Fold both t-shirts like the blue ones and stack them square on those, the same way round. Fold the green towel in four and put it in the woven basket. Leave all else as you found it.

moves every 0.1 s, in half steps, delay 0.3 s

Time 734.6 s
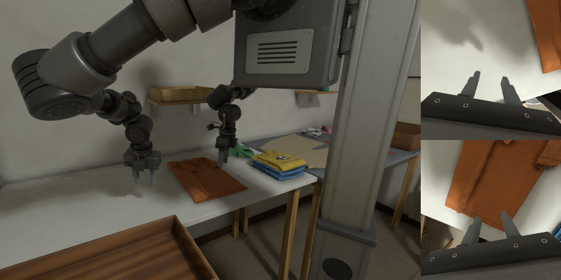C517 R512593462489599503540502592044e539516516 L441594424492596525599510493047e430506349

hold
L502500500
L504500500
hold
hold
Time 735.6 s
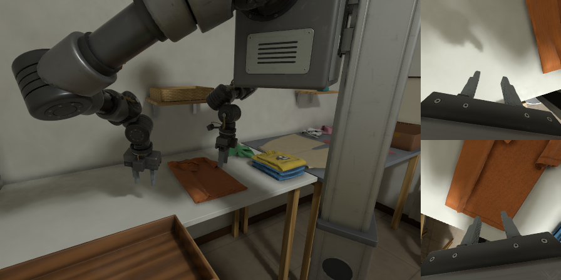C517 R512593462489599503540502592044e539516516 L441594423492596526599510493047e430507350

B504500451
R502502504 L502500504 B506500441
B507500432
R502500502 B507500426
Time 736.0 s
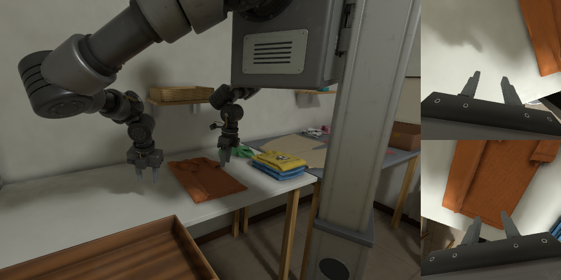C517 R517593466489599503547502589044e550516518 L444594432494596526598510486047e426507362

B507499422
B507499420
B507499422
B507499424
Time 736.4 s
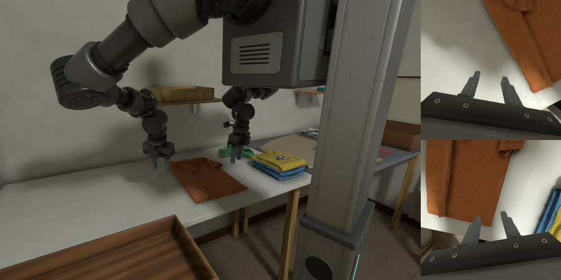C517 R531593475490599505563502578044e576516520 L453594457499596527594510466047e422507393

B507500430
L500500500 B506500438
B505500448
B504500460
